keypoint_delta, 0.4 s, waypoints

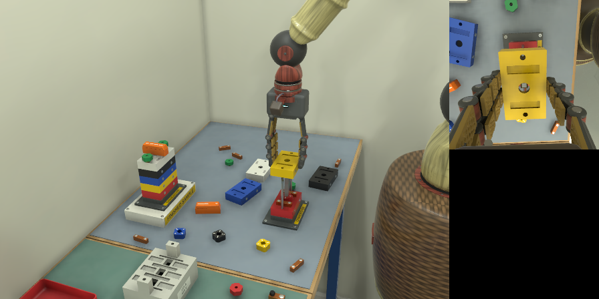R 131 539 1006, 0 100 0, 92 0 -39, 57. Camera 705, -2 45 89, 100 5 0

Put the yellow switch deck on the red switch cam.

R500548500508500496491500503
